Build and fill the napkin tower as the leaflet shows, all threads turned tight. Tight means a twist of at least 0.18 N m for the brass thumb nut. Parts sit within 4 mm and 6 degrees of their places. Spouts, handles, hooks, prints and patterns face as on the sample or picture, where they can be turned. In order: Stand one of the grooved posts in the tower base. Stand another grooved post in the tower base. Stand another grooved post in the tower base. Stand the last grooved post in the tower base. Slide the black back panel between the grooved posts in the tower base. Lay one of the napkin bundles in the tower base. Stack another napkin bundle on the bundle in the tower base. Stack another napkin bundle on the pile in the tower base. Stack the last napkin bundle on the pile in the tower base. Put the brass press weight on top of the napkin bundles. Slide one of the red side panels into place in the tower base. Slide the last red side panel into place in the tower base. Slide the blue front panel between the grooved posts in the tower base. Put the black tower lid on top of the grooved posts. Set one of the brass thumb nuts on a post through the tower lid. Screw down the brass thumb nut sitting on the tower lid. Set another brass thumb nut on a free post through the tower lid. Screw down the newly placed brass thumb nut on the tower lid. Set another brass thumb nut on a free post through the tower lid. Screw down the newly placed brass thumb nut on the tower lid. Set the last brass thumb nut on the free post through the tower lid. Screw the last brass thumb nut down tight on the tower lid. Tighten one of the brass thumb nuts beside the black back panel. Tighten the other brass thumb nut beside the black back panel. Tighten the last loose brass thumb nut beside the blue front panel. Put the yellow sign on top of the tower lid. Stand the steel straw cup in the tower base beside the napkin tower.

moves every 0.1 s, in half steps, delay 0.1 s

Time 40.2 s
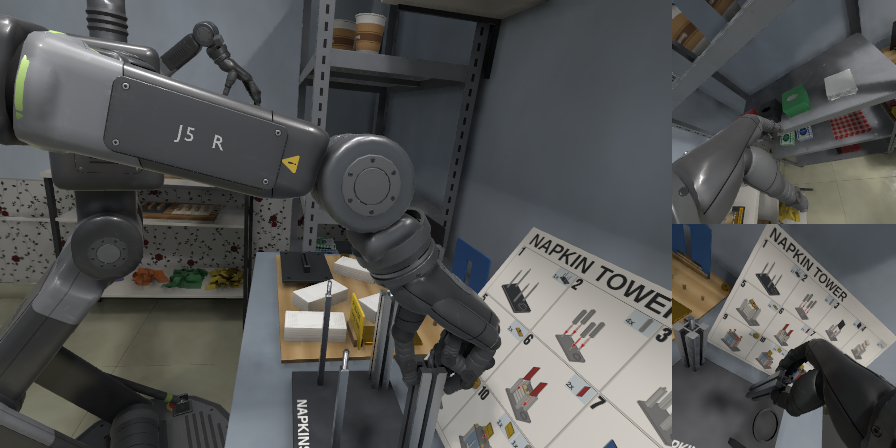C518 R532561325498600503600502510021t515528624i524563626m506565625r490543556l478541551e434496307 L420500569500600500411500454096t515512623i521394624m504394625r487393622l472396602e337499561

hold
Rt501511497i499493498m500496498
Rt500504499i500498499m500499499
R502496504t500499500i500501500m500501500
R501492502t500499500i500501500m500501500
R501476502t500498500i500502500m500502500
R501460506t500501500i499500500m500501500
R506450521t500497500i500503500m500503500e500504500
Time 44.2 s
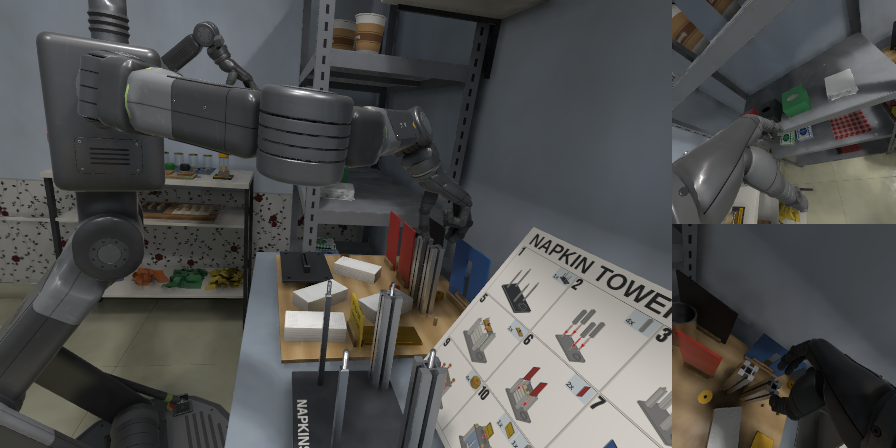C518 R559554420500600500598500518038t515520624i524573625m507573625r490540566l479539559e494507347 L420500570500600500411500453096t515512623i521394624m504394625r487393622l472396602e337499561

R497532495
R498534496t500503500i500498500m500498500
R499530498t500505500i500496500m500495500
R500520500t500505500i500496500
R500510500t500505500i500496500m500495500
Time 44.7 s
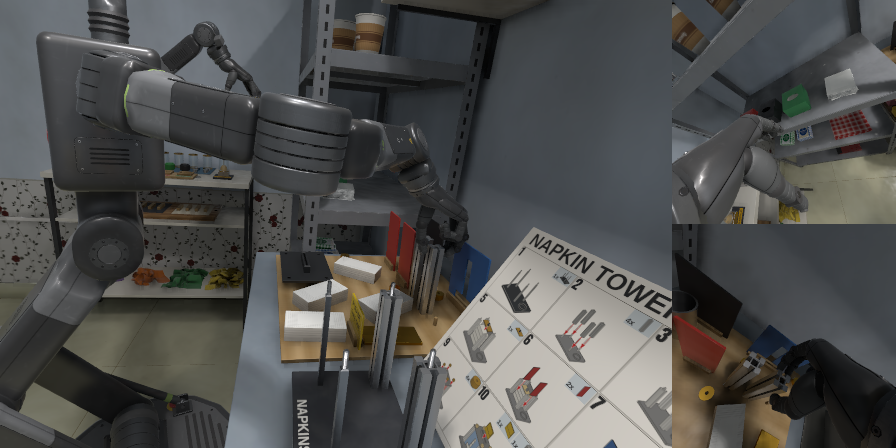C518 R559562420500600500598500518033t515522624i524571625m507571625r490540566l479539559e494509347 L420500570500600500411500454096t515512623i521394624m504394625r487393622l472396602e337499561

Rt500504500i500496500m500495500
Rt500504500i500496500m500495500
Rt500504500i500496500m500498500
Rt500500499i500496500m500501500
Rt500505499i500499500m500497499
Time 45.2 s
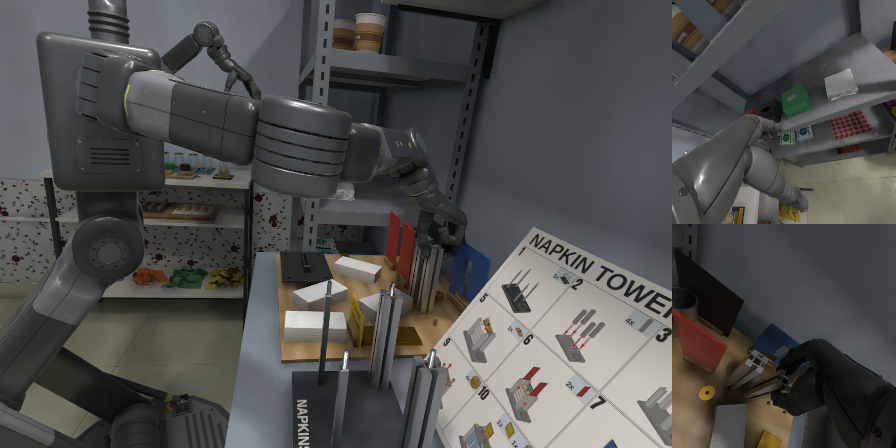C518 R559563420500600500598500518023t515527625i524565625m507566626r490540566l479539559e494510347 L420500570500600500411500453096t515512623i521394624m504394625r487393622l472396602e337499561

Rt501511497i499497499m499494498r500501498l500500498
Rt501516496i499495498m499492497r500500497
Ri499494498l500500497
R499490498i499493498r500500497
R499472498r500500497l501501498
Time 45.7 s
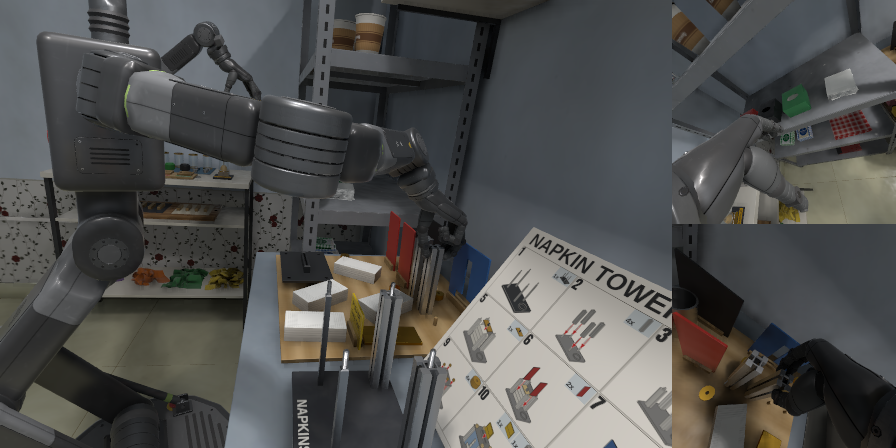C518 R559563420500600500598500518021t515529624i523565625m506565625r490540563l479540557e494510347 L420500570500600500411500453096t515512623i521394624m504394625r487393622l472396602e337499561

R499450498500496500500r500500497l501501498
R497434495500488500500
R487426482501478502500r500500497l500500498
R472428465501468502500
R458436452500462500500r500501498l500500498
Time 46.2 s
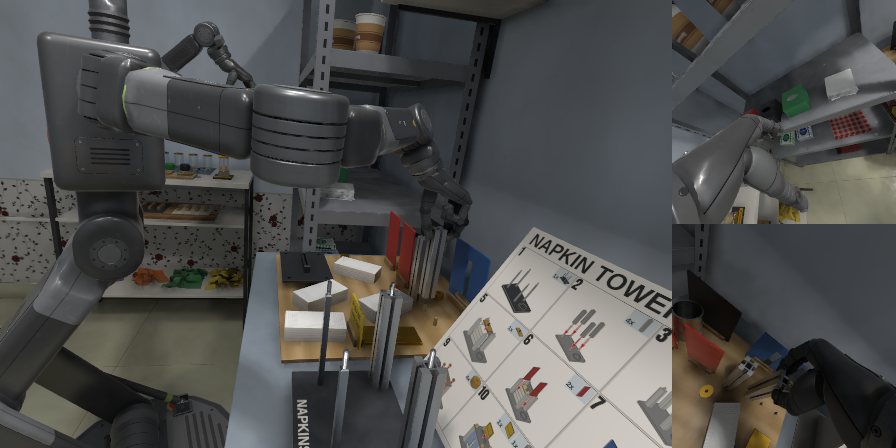C518 R557549418500600500596500529021t515529624i523565625m506565625r491540559l479540553e491505341 L421500570500600500411500453096t515512623i521394624m504394625r487393622l472396602e337499561

R451448442500462500500
R447454439502462499500
R447456439502462499500r499501499l500501499
R447456439500462500500
R447458439499462503500
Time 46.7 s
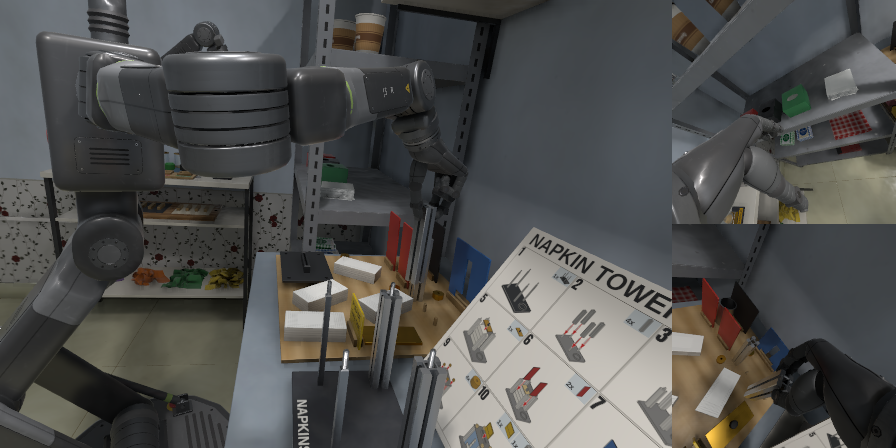C518 R544537403501600500580499560021t515529624i523565625m506565625r490541557l479541552e476501325 L420500569500600500411500454096t515512623i521394624m504394625r487393622l472396602e337499561

R446458440499460503500r500501499
R447456437501460502500
R447456439500462500500
R447458439500462500500
R447458439499460503500
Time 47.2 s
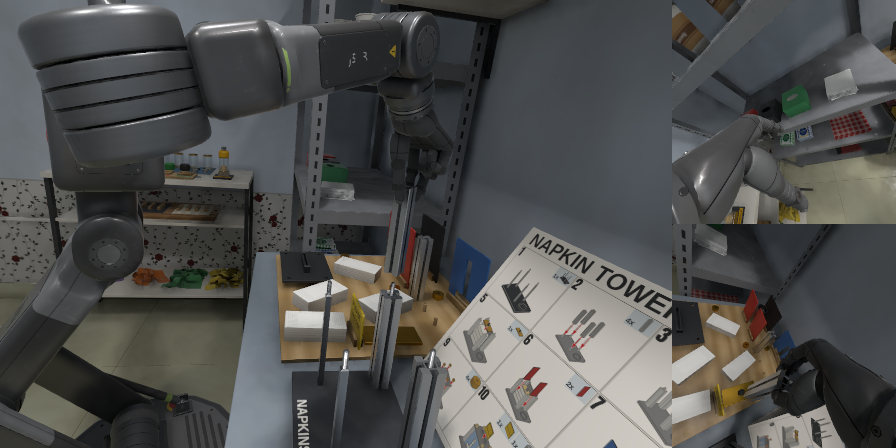C518 R530526387501600500556499583021t515529624i523565625m506565625r490542556l478541551e461499315 L420500569500600500411500454096t515512623i521394624m504394625r487393622l472396602e337499561

R447458437499460503500
R447458439499462503500
R449458438501462502500e473506486
R449458438501460502500
R450460440498460501500
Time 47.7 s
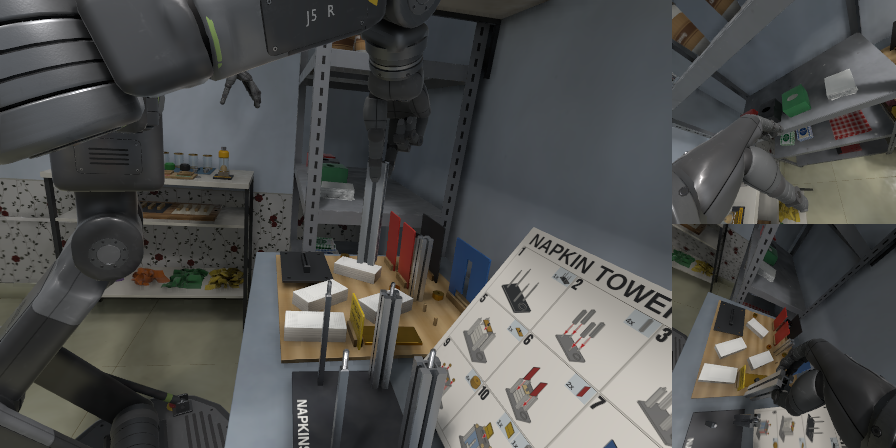C518 R516516371501600501524499597021t515529624i523565625m506565625r490542556l478541551e452499311 L420500569500600500411500454096t515512623i521394624m504394625r487393622l472396602e337499561

R452472443498462501500
R459490453499462503500
R472514465499466503500
R487532482497474504500
R496532493497486504500
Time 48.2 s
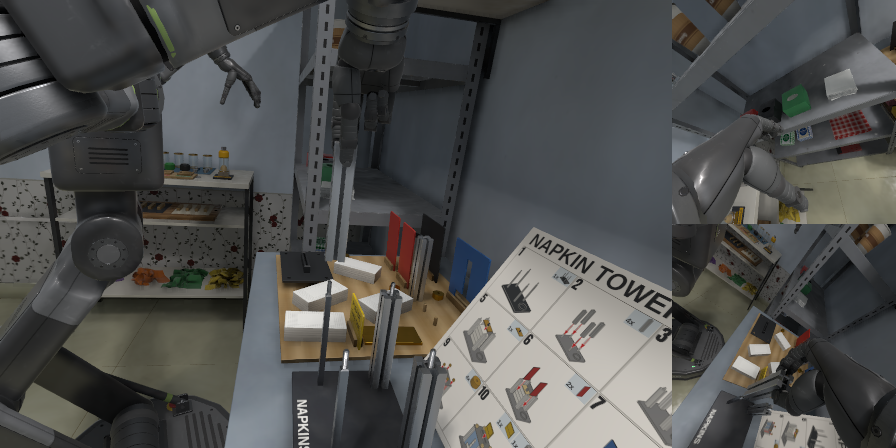C518 R505513358501600501492499600021t515529624i523565625m506565625r490542556l478541551e448500310 L420500569500600500411500454096t515512623i521394624m504394625r487393622l472396602e337499561

R500516500498494501500
hold
R501498502500500500500
hold
hold
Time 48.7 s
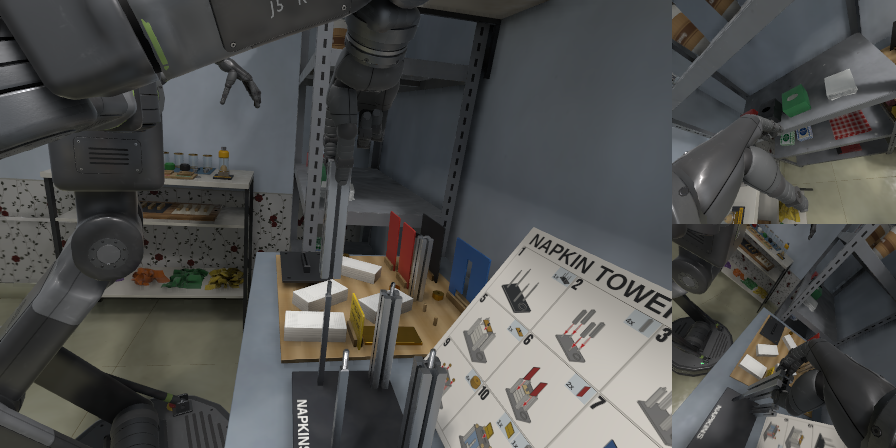C518 R505517358500600500487500599021t515529624i523565625m506565625r490542556l478541551e447500310 L420500569500600500411500453096t515512623i521394624m504394625r487393622l472396602e337499561

hold
hold
Rt500514496m500493498
hold
hold
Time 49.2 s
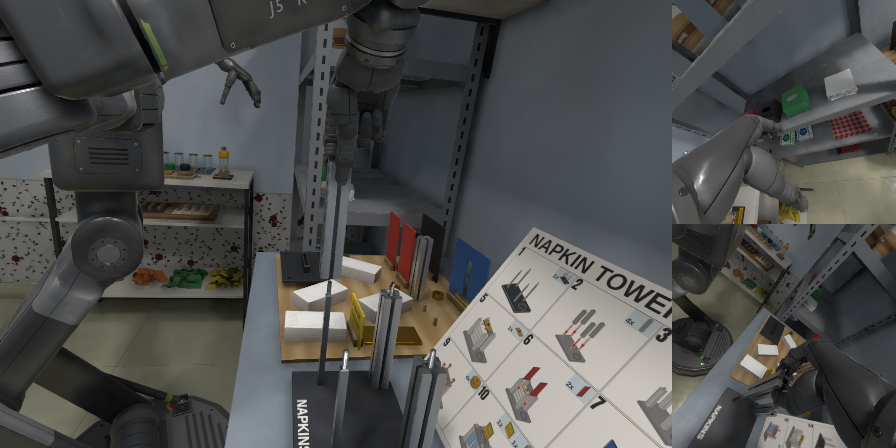C518 R505517358500600500487500599021t515529624i523565625m506565625r490542556l478541551e447500310 L420500569500600500411500454096t515512623i521394624m504394625r487393622l472396602e337499561

hold
hold
R503498505
hold
hold
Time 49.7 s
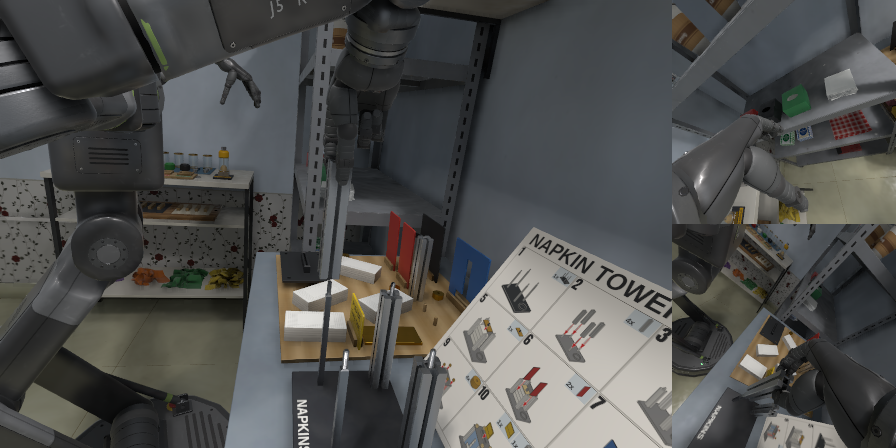C518 R505517358500600500487500599021t514529624i523565625m506565625r490542556l478541551e447500310 L420500569500600500411500453096t515512623i521394624m504394625r487393622l472396602e337499561

hold
R504508503502504499500
R504516504501506497500
R504522504501506497500
R502522504
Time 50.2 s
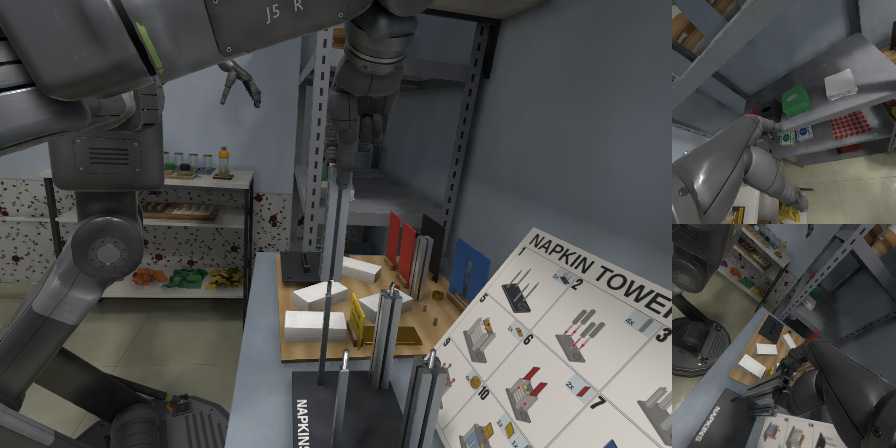C518 R505519358501600501489499599021t514529624i523565625m506565625r490542556l478541551e446500309 L420500569500600500411500454096t515512623i521394624m504394625r487393622l472396602e337499561

R501522502
R501524502
R503524501
R503528501
R501540502e489510496
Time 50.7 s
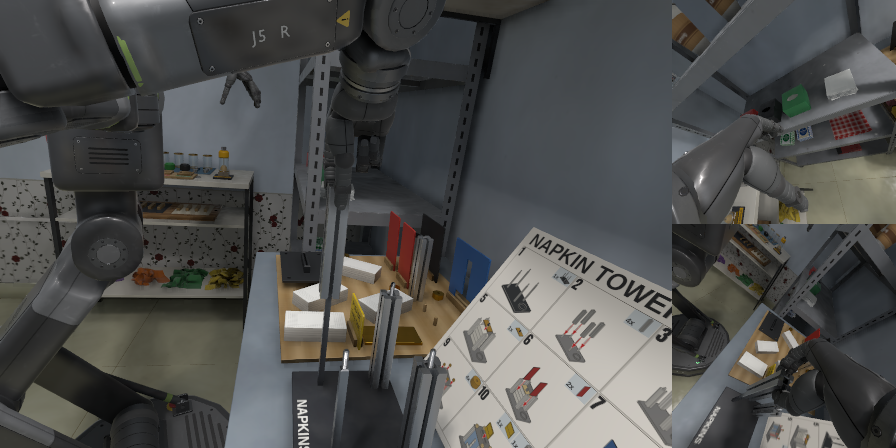C518 R505525359502600501491499600021t514529624i523565625m506565626r490542556l478541551e443500309 L420500569500600500411500454096t515512623i521394624m504394625r487393622l472396602e337499561

R501554502e487508497
R502562504
R503566501
R503568501
R501568502
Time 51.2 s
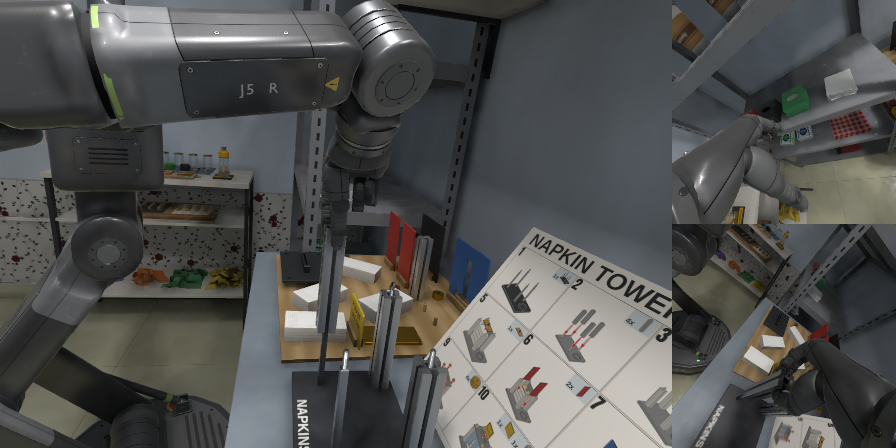C518 R505541359501600501491499600021t514529624i523565625m506565626r490542556l478541551e440501308 L420500569500600500411500453096t515512623i521394624m504394625r487393622l472396602e337499561

R501568502
R501566502
R501554502t502513497m500492497
R502542504
R502530504
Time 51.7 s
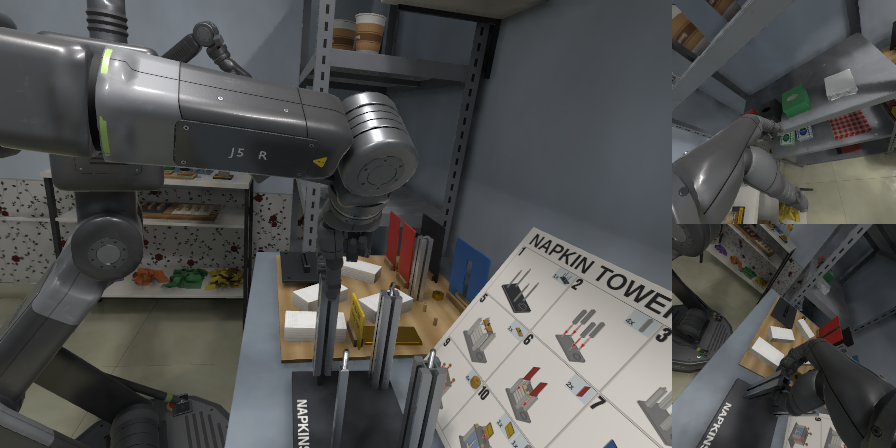C518 R505556359501600501491499600021t514529624i523565625m506565626r490542556l478541551e440500308 L420500569500600500411500454096t515512623i521394624m504394625r487393622l472396602e337499561

R501520502
hold
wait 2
Rt501507498i500497499m500496498
Rt500500499i500499500m500499500
R503496501t500499500i500501500m500501500
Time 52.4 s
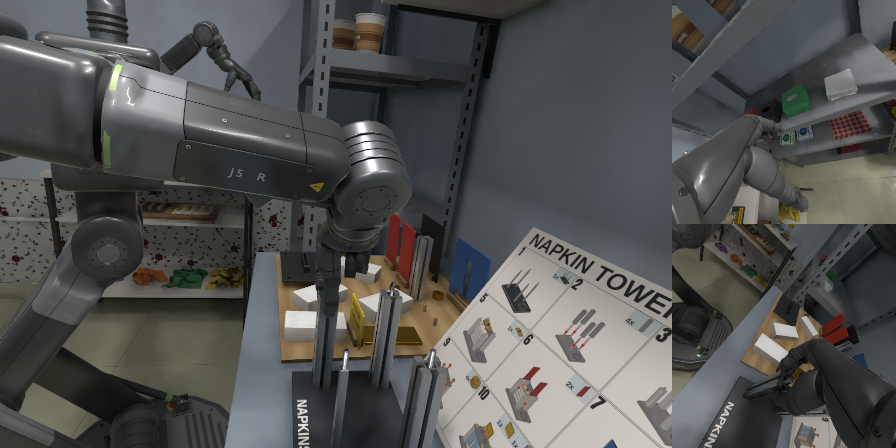C518 R505561359502600501491499600022t515528624i523564625m507565625r490542556l478541551e440500308 L420500569500600500411500453096t515512623i521394624m504394625r487393622l472396602e337499561

R503492501t500499500i500502500m500502500
R501476502t500499500i500503500m500503500
R502460504t500501500i500501500m500501500
R505442506500510500500t500495500i500506500m500506500r500499501l500499501
R512434514501520502500t500494500m500506500r500497503l500499504e495508498
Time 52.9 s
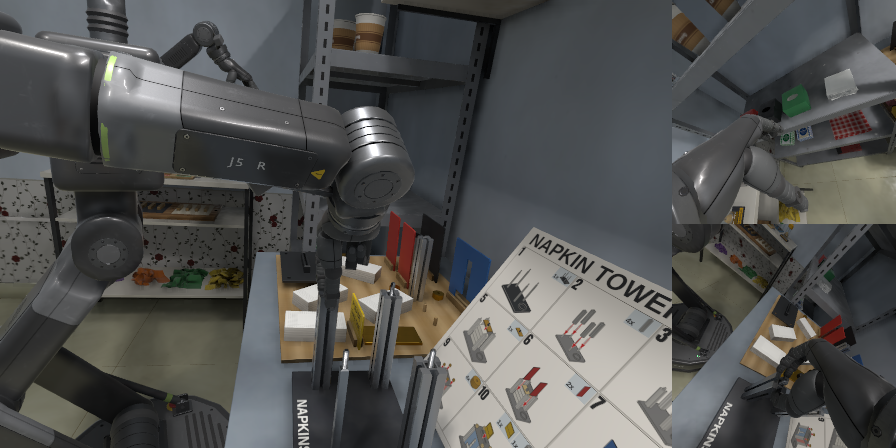C518 R505555359502600501491499600026t515526624i523567625m507568626r490542556l478541551e439500308 L420500569500600500411500453096t515512623i521394624m504394625r487393622l472396602e337499561

R522446531501528502500i500505500r500499506l500499503
R533466548501534502500r500499505l501499506
R542488562498538501500
R550498569498538501500r500500502l501499504
R551504571500538500500r500500502l500500502
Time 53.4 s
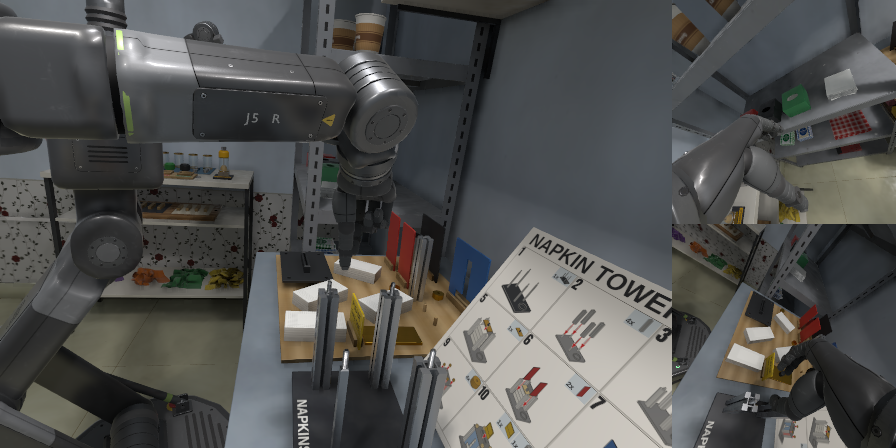C518 R512546368501600501516499599038t515520624i523573625m507573626r490540562l479539557e443500308 L420500569500600500411500454096t515512623i521394624m504394625r487393622l472396602e337499561

R552504573502538499500r500500502l500500501
R551504571502538499500r500500502
R550504574500538500500r500500502
R550504574500538500500
R551504571500538500500
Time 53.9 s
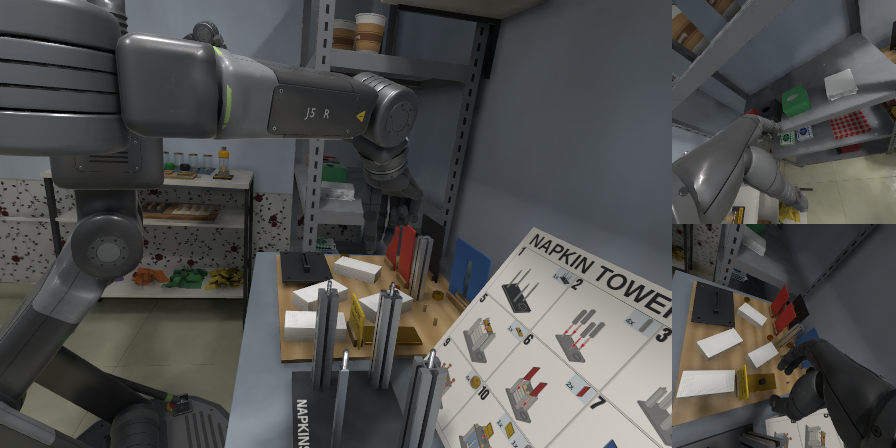C518 R525547388501600500551499586038t515520624i523573625m507573626r490540566l479539559e460499315 L420500569500600500411500453096t515512623i521394624m504394625r487393622l472396602e337499561

R552506573500538500500
R552504573500540500500
R551504571500540500500
R551504571500540500500
R549506572500538500500
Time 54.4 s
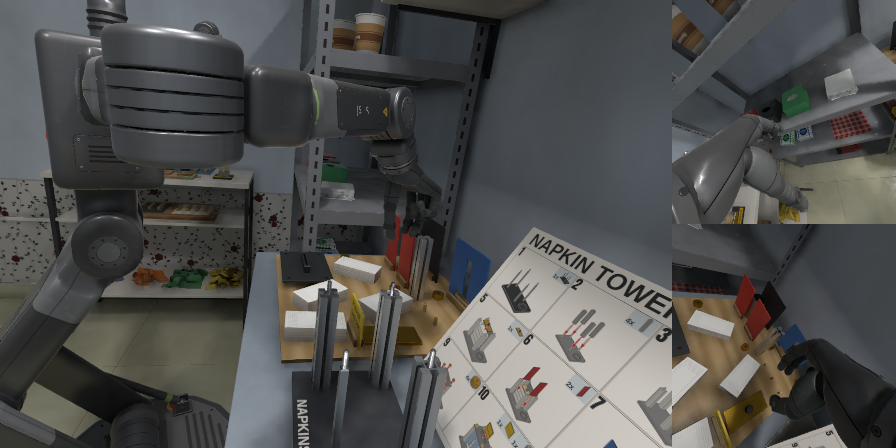C518 R538548406500600500577500564038t515520624i523573625m507573626r490540566l479539559e478502327 L420500570500600500411500453096t515512623i521394624m504394625r487393622l472396602e337499561

R549506572500538500500
R550504569500538500500
R551504571500538500500e563502583
R548504570502538499500e556500586
R546506566500536500500e549500585
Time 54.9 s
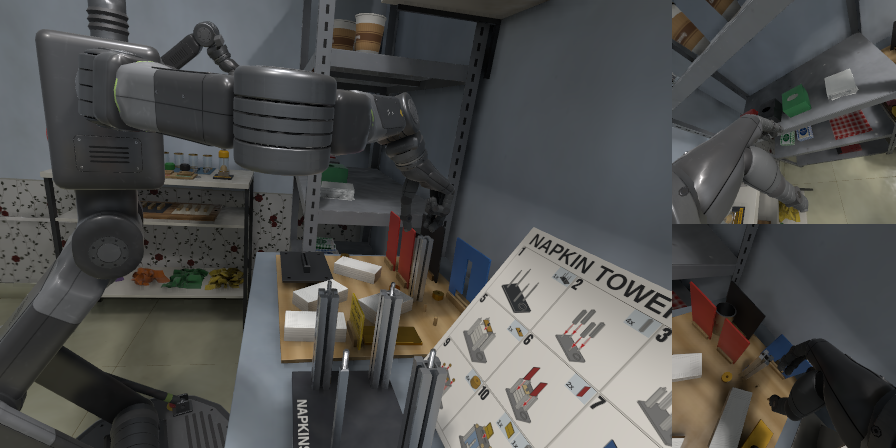C518 R551550425499600500594501535038t515520624i523573625m507573626r490540566l479539559e494503347 L420500570500600500412500453096t515512623i521394624m504394625r487393622l472396602e337499561

R532516547500528500500
R515532522499518498500
R504520504
hold
hold
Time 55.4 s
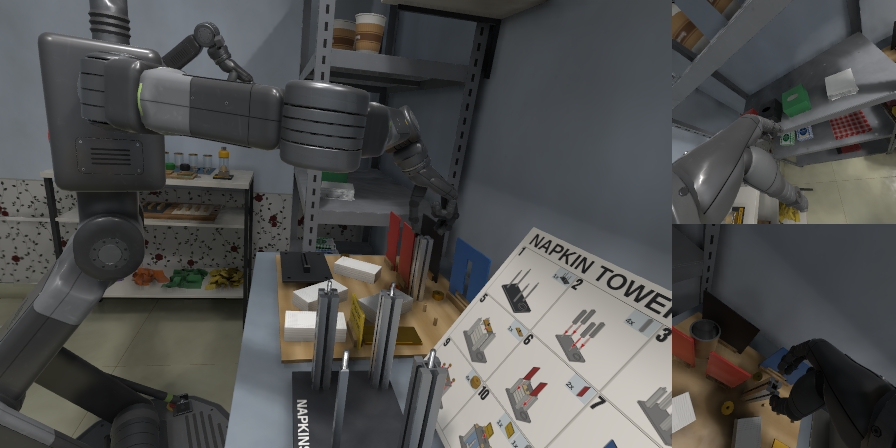C518 R557555433500600500598500518038t515520624i523573625m507573626r490540566l479539559e499505356 L420500570500600500411500453096t515512623i521394624m504394625r487393622l472396602e337499561

hold
R500498500
hold
hold
R498498496
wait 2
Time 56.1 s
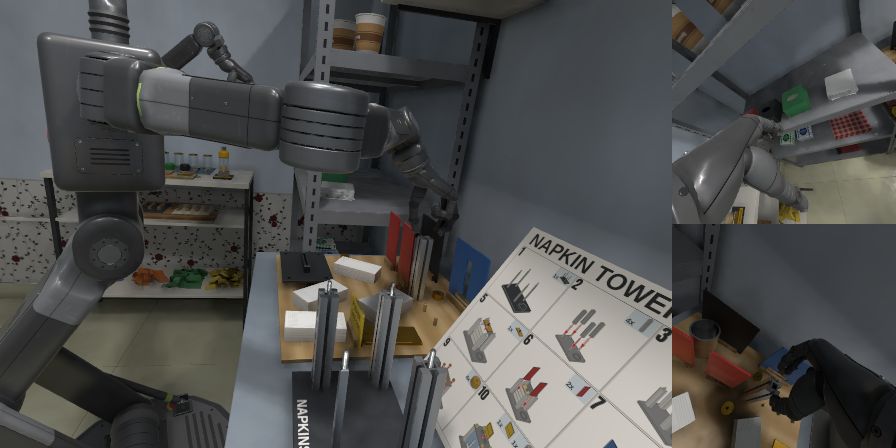C518 R557555433500600500598500518038t515520624i523573625m507573626r490540566l479539559e499505356 L420500570500600500411500453096t515512623i521394624m504394625r487393622l472396602e337499561

hold
R498510496
R498524496
R498532496501500502500
R499532498t500503500i500498500m500496500
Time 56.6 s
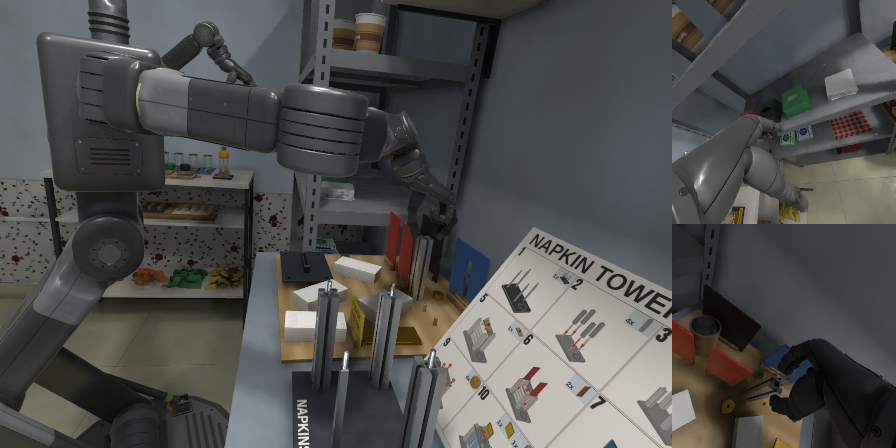C518 R556558433500600500598500518038t515520624i523573625m507573626r490540566l479539559e499506356 L420500570500600500411500453096t515512623i521394624m504394625r487393622l472396602e337499561

R499528498t500505500i500496500m500494500
R499520498t500505500i500496500m500494500
R499510498t500504500i500496500m500494499
Rt500504500i500496500m500494499
Rt500504500i500496500m500494500
